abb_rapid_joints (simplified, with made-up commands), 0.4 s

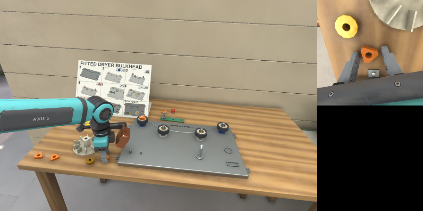R joints 16 -16 126 0 70 41, 453 -115 15, 0 0 -100, 84 54 0, 43. Camera 29 -547 595, 78 36 -50, 44 -90 4
MoveAbsJ [16.3,-16.5,125.9,-0.1,70.3,40.9], v10, fine, tool0;
g_MoveTo 43.4;

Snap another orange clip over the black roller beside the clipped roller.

MoveAbsJ [16.3,-16.6,125.4,-0.2,71.0,40.9], v10, fine, tool0;
g_MoveTo 0.0;
